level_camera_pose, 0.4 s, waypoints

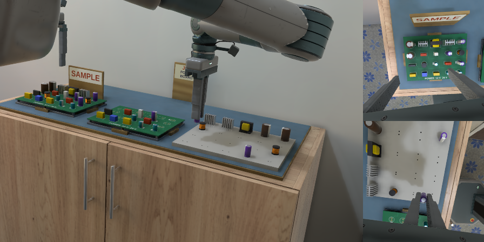R 74 345 1138, 0 100 -1, -43 -1 -90, 16. L -454 278 1424, 0 100 0, 94 0 -34, 128. Base. Camera 446, 2 31 95, 100 -8 0
R519586535500600499457499410016 L387569606500600500594500466128 B500500500

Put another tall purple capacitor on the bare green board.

R495588549499600500458500409012 L386569606
